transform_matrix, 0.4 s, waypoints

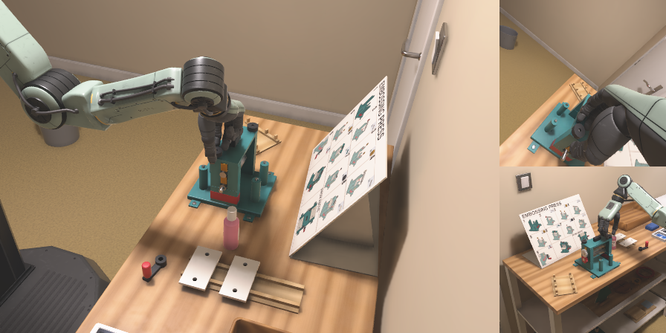R 635 123 170, 1 1 -100, -4 100 1, 36, tips 19 26 149, 30 86 150, 7 77 148, -13 48 79. Camera 938 -665 774, -22 76 -61, 95 31 5
matrix: -0.999 -0.039 0.009 0.635 -0.039 0.999 0.013 0.123 -0.010 0.013 -1.000 0.170; gripper: 0.036; thumb: 0.019 0.026 0.149; index: 0.030 0.086 0.150; middle: 0.007 0.077 0.148; ring: -0.013 0.048 0.079

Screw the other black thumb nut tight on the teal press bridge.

matrix: -0.999 -0.042 0.001 0.632 -0.042 0.999 0.003 0.128 -0.001 0.003 -1.000 0.167; gripper: 0.038; thumb: 0.019 0.031 0.149; index: 0.030 0.083 0.150; middle: 0.009 0.086 0.151
